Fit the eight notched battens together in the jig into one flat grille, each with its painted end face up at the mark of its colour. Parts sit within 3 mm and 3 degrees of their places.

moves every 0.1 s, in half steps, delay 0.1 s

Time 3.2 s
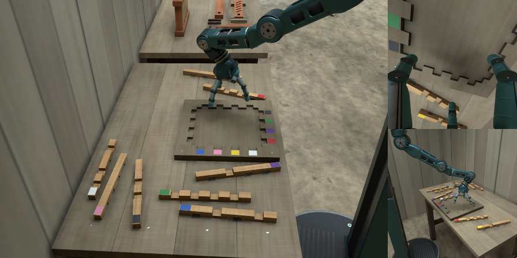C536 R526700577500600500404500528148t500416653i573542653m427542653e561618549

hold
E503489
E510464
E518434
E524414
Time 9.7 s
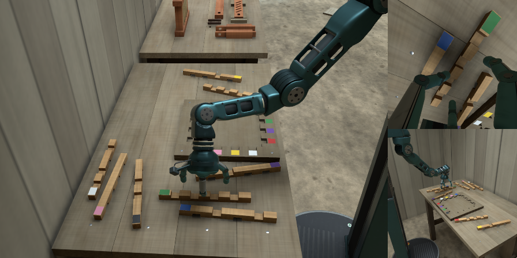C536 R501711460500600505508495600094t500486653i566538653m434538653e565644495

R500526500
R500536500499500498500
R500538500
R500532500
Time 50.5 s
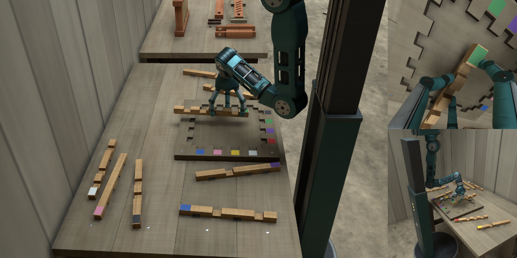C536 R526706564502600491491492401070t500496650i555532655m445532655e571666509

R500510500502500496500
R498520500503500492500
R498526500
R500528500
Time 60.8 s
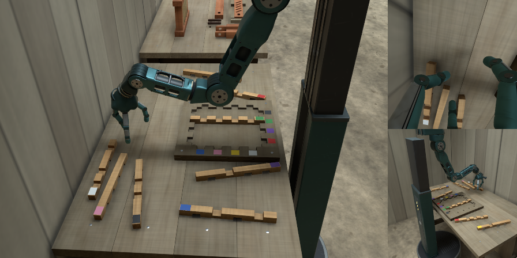C536 R431704533496600504593506464094t500486653i566538653m434538652e515659522

R441512381496468504500
R457522402496474504500
R472528432498482504500
R484524459498490502500
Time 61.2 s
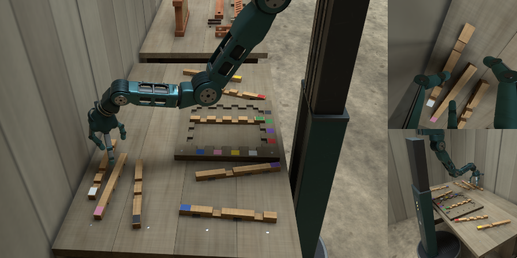C536 R417707507492600502599508487094t500486653i566538653m434538652e504653514

R494514482
hold
hold
hold
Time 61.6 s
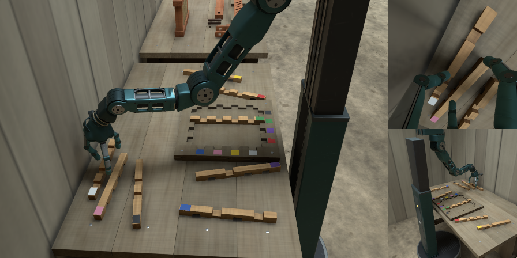C536 R415710501492600501599508492094t500486653i566538653m434538652e502652511

R492500501
R484500501
R482500502
R484502503
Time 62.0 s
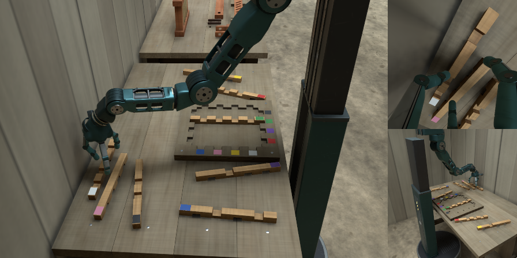C536 R413710501491600500599509492094t500486653i566538653m434538652e501651511

R490512503
R496522500
R502534500
R502538500
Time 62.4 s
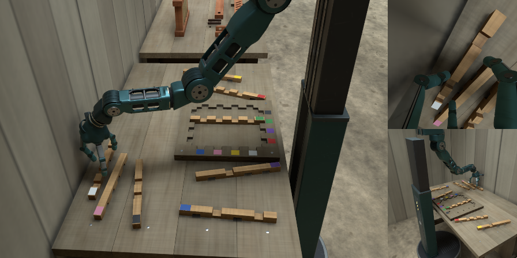C536 R411713502492600500599508491094t500486653i566538653m434538652e498649511

R500532500
R500522500
R500512500
hold
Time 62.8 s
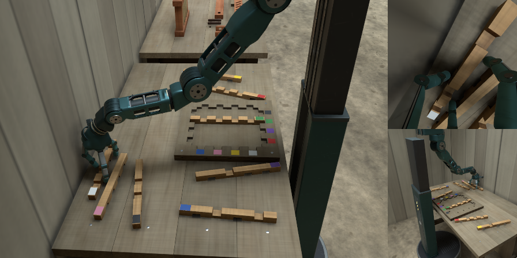C536 R411720502492600500599508492094t500486653i566538653m434538652e497648511

hold
hold
Rt500512495i491495502m509495502
hold
Rt500511495i491495502m509495502
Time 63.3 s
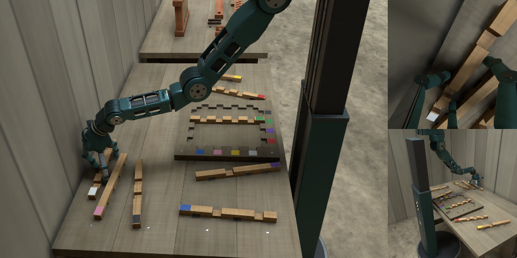C536 R411720502491600500599509492090t500489652i564537653m436537653e497648511

Rt500510495i491495501m509495501
Rt500510495i491495501m509495501
hold
Ri493495501m506496501
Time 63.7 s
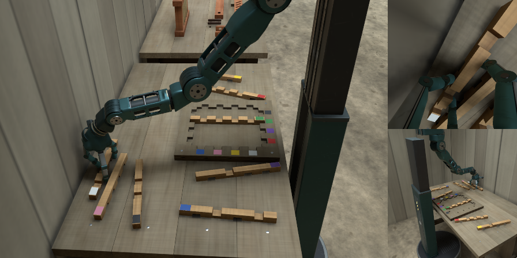C536 R411720502491600500599509492074t500497648i558533654m443533654e497648511

Ri494496501m505496501
Ri494496501m505496501
Ri495496501m505496501
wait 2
R500486500
R500468500
R498440500
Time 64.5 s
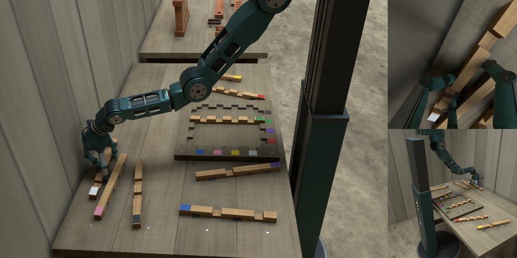C536 R411719502492600500599508491073t500498649i558533655m443533654e497648511

R500424500
R500434500
R500456500
R500478500
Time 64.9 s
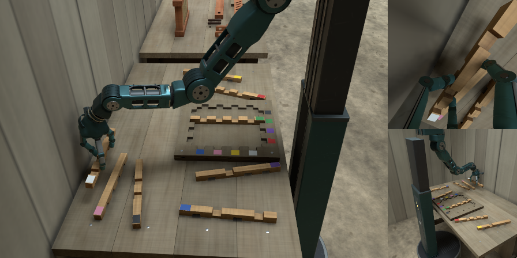C536 R411705502491600500599509492073t500497649i557533655m443533654e499650511

hold
hold
B499500499
R500498500 B493500493
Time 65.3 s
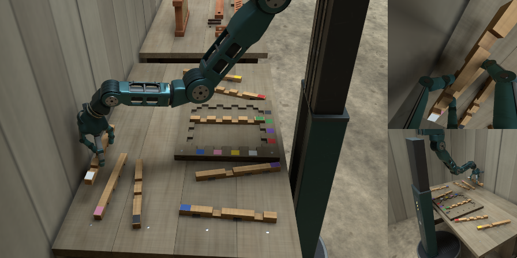C536 R411703502491600500599509492073t500497649i557533655m443533654e499649511

B480500481
R504496502 B466501467
R508494503500500502500 B454502455
R510492502 B446503448
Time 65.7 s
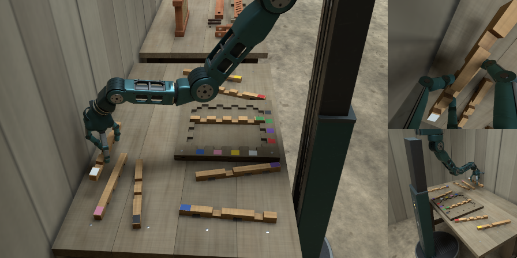C536 R417704509492600501599508486073t500497649i557533655m443533654e506649514

B441503445
R502498500 B440503444
B443503446
B450502452
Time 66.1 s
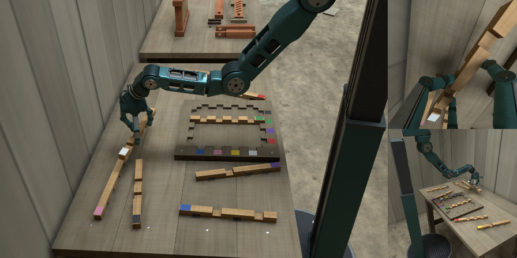C536 R444702531491600502595509470073t500497649i557533655m443533654e531650521

B459502462
R496502500 B471501472
B485500486
R492504497
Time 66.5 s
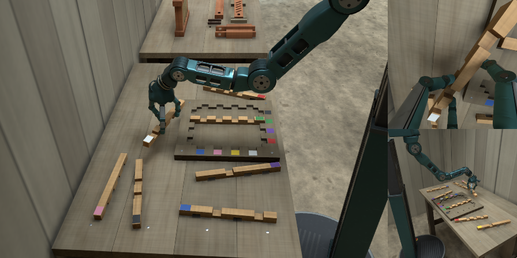C536 R465702544491600504590509458073t500497649i557533655m443533654e550650523

hold
hold
hold
hold
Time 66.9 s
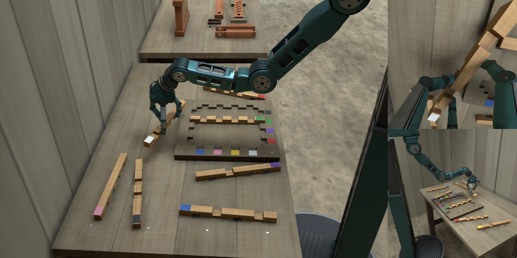C536 R465703544492600504590509458073t500497649i557533655m443533654e551650523

hold
hold
hold
hold
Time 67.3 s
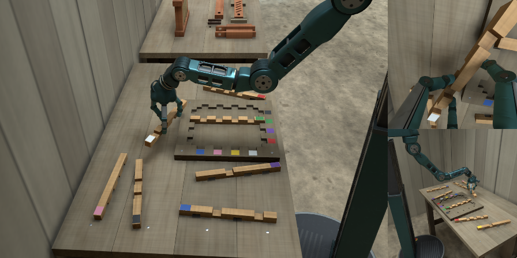C536 R466703544492600504590509458073t500497649i557533655m443533654e551649523

R500498500500502500500
R504496500500508500500
R506496504501516502500
R510500506501530502500
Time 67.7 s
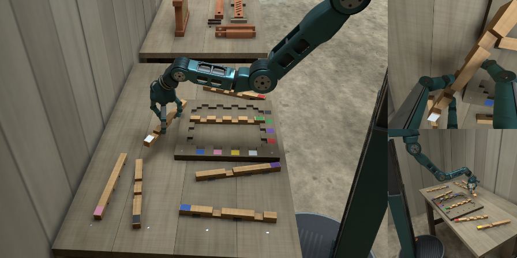C536 R466703544492600504589509456073t500497649i557533655m443533654e551649523

R515500508500546500500
R521498512497560499500
R525496515498570501500
R524496517498576501500
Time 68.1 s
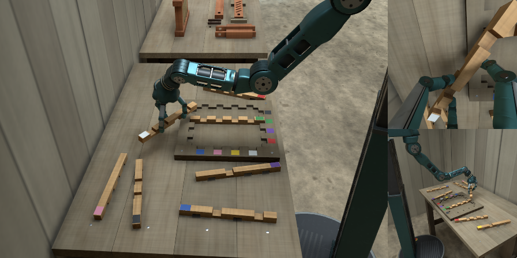C536 R469703546493600506570509429073t500498649i557533655m443533654e551649521

R521494516498580501500
R518492518497582504500
R516492519498584505500
R514492520497584508500
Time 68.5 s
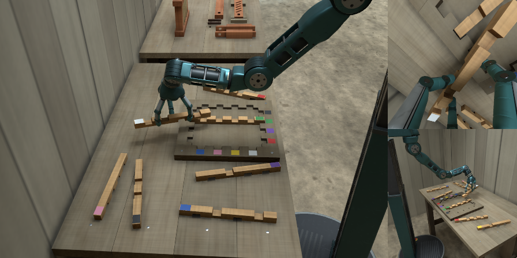C536 R474701550495600507518508402073t500497649i557533655m443533654e545645521

R511490519495586509500
R510490522494586512500
R509490523495586513500
R509492523493584514500
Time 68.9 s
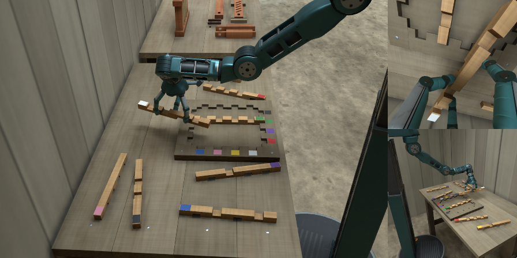C536 R476700555493599508455504411073t500497649i557533655m443533654e538637524

R508494521490584516500
R509500523489584519500
R509504523489584519500
R507508523486582518500
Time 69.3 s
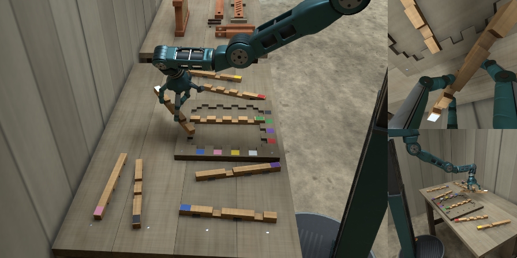C536 R478699559486599509411491456073t500497649i557533655m443533654e534630531

R507512523486582518500
R509514523485584516500
R510512522482584513500
R510502522479582508500
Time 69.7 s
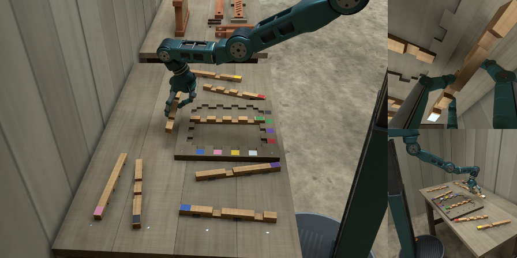C536 R479701564479597510404478518073t500497649i557533655m443533654e535628539

R512492521479582503500
R516488519479580499500
R522492514480578494500
R529496510482578491500
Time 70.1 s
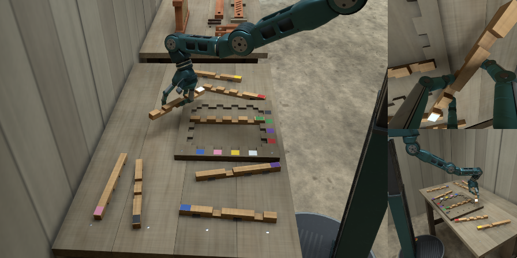C536 R482701568482598508434482573073t500497649i557533655m443533654e538628547

R537502507484576490500
R546508503486572489500
R553510499489570490500
R561510493493570490500
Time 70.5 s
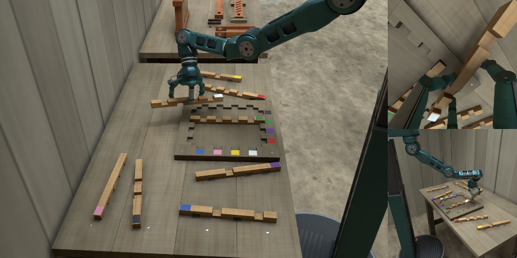C536 R490701570493600503485496599073t500497649i557533655m443533654e546635550

R569508487494570492500
R575504480497570495500
R579502476500572496500
R583500474500574496500
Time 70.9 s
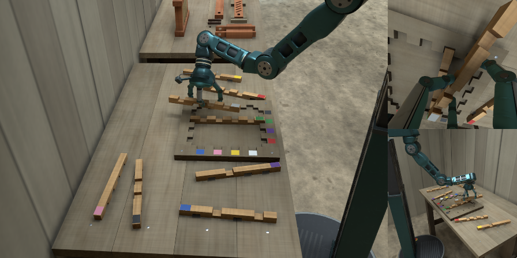C536 R505703567500600500537500593073t500497649i557533655m443533654e564652544

R582498472500574496500
R581498470501576497500
R578500469502576499500
R577500470502576499500
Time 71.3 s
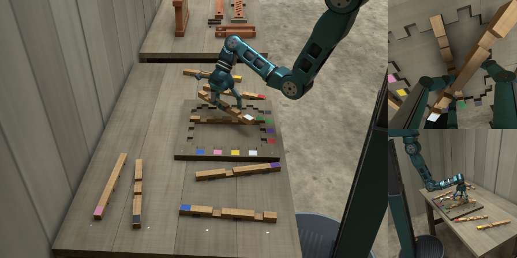C536 R523703561502600500581498559073t500497649i557533655m443533654e584664530

R572502470501574497500
R564504472502562499500
R552506475502550499500
R538512482502534499500
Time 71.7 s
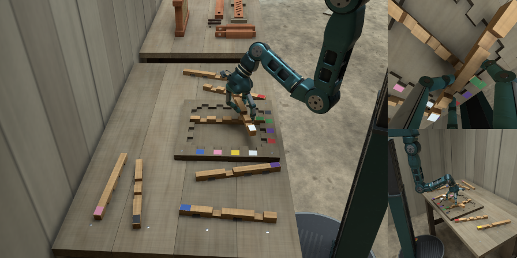C536 R539703555502600499600498509073t500497649i557533655m443533654e601667515

R525518488502520499500
R514514491502510499500
hold
hold
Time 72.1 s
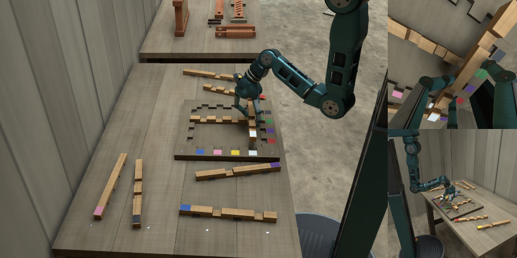C536 R545706552502600500599498490073t500497649i557533655m443533654e609667508

hold
R497510499498498496500
R496520497497496495500
R497526499
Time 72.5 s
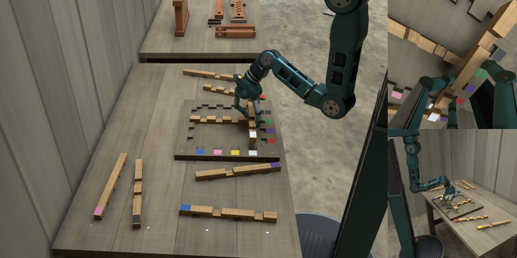C536 R545707552503600500600497491073t500497649i557533655m443533654e608667509

R500528500
R502528499
R502524499
R500520500
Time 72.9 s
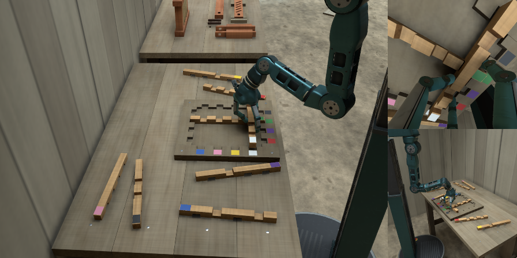C536 R545713552505600499600495492073t500497649i557533655m443533654e609667508

R500514500
R500508500
hold
hold
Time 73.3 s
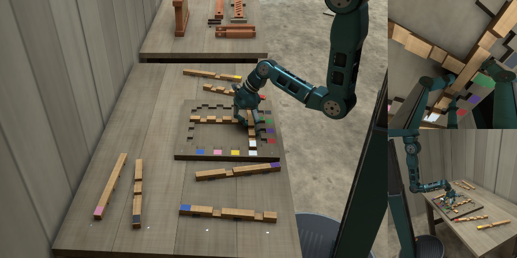C536 R545717551505600499600495492073t500497649i557533655m443533655e609667508

Rt500494501i504502500m496502500
Rt500495500
Ri505503499m495503499
Rt500494500i505503499m496503499
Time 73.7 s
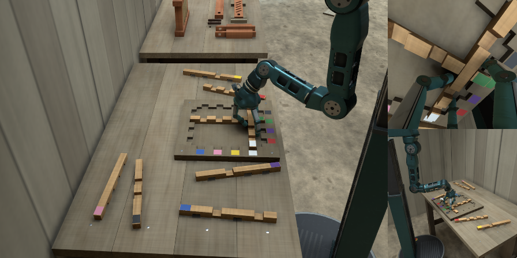C536 R545717551505600499600495492080t500493649i560535655m440535655e609667508

Rt500494502i505503499m495503499
Rt500495503i504502499m495503499
Rm497502499
Rt500499502i501501499
hold
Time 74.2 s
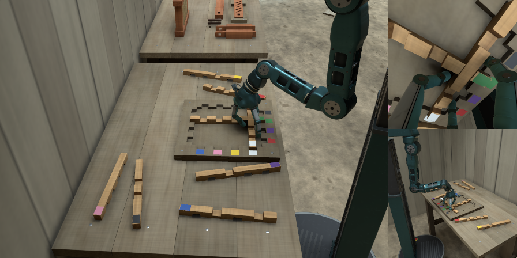C536 R545717551505600499600495492094t500486652i566538653m434538653e609667508

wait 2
R500488500
R500474500
R499460503
R496454506500496500500
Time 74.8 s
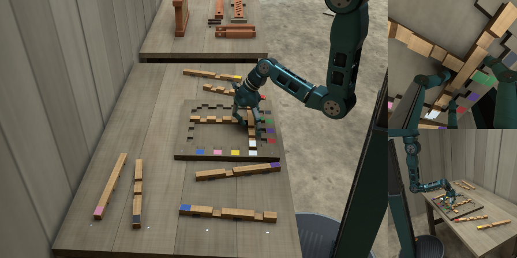C536 R545714551505600499600495492094t500486653i566538653m434538653e609667508

R490458520500486500500
R483470535501476497500
R475486559503464496500
R471496578503452496500
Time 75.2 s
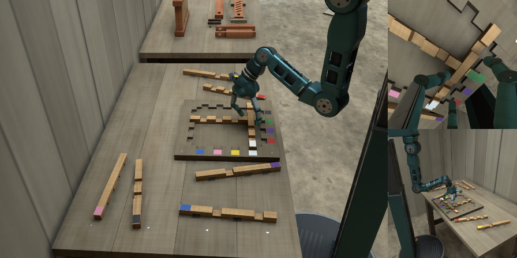C536 R543705556505600501600495502094t500486653i566538653m434538653e603667513

R470500594502442495500
R471500607504438494500
R479498614505438493500
R487498617505438493500
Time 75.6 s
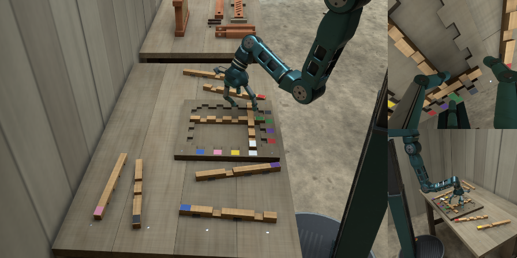C536 R536705575508600505590491542094t500486653i566538653m434538653e588664531

R494498618505440493500
R500500615504442494500
R505512599504450494500
R507526581503460496500
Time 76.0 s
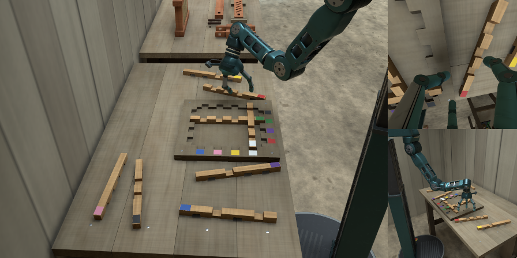C536 R534705601509599512563485577094t500486653i566538653m434538653e577653553

R508530554501472497500
R507524532501482497500
R502514514
hold
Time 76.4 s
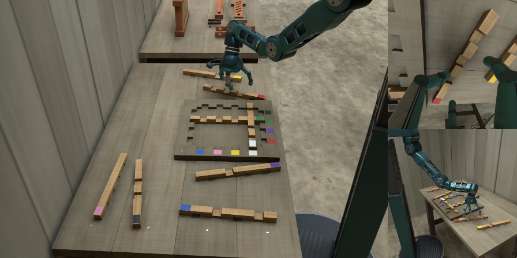C536 R536710615508599515543483589094t500486653i566538653m434538653e572643565

hold
hold
R501514497501500502500
R501528497
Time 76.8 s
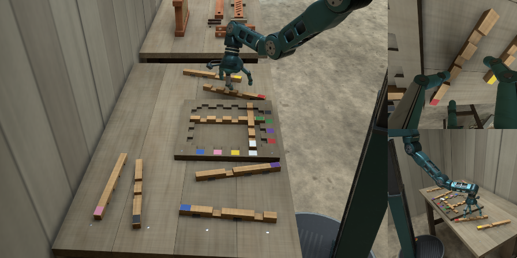C536 R536711615508598515543483589094t500486653i566538653m434538653e572643566

R501536497
R500536500
R498532501
R500522500
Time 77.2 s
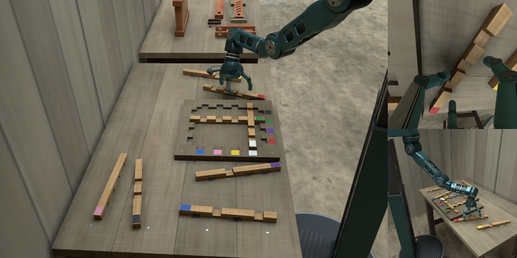C536 R536718615508598516543483589094t500486653i566538653m434538653e572642566

R499512498
R500504500
hold
Rt500499500
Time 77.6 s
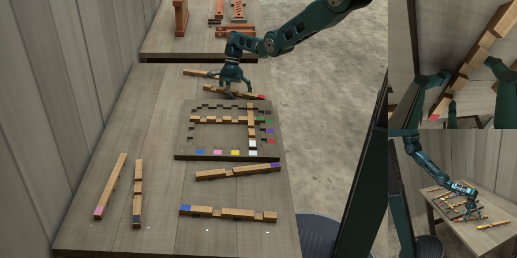C536 R536721615507598516543483589094t500487652i566538653m434538653e571641567

R500500500i497498500m503498500
Rt500501500i491495502m509495502
Rt500511495i491495502m509495502
Rt500512495i491495502m509495502
Rt500511495i491495501m509495501
